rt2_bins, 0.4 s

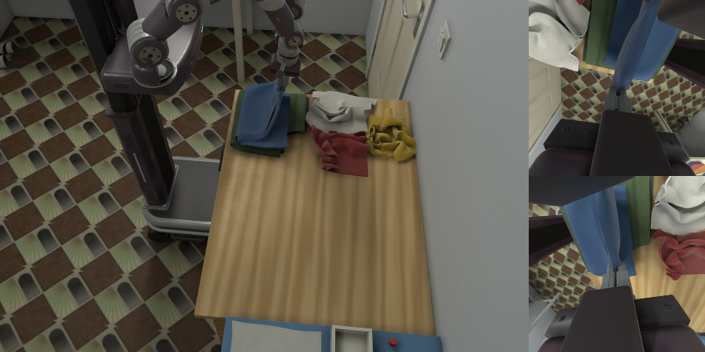R 431 -35 1015, -11 -1 -99, 99 0 -11, 6. L 435 104 1014, -11 0 -99, -99 -11 11, 5. Base. Camera 496 -1177 2140, -6 56 -83, 99 10 -1

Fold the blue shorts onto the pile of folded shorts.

0 152 128 98 128 136 128 241 152 128 98 129 136 129 245 128 128 128
